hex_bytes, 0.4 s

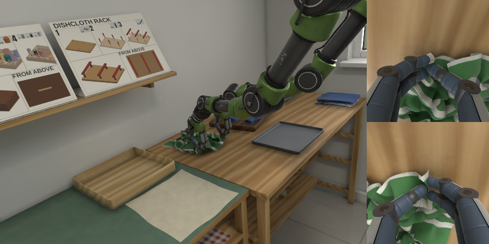R 134 594 1365, -2 100 2, 71 3 -70, 0, tips 0 -10 145, 12 7 147, -12 5 147. L -1 595 1234, -3 100 2, -78 -3 62, 0, tips 0 7 145, 12 -6 146, -12 -5 147. Base. Camera 635, -4 35 94, 99 12 0

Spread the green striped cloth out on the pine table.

7E98E160C95A7FF7FFFF580080080080080080080080080091F71E6196AC7F5888FFF800800800800800800800800800800800800
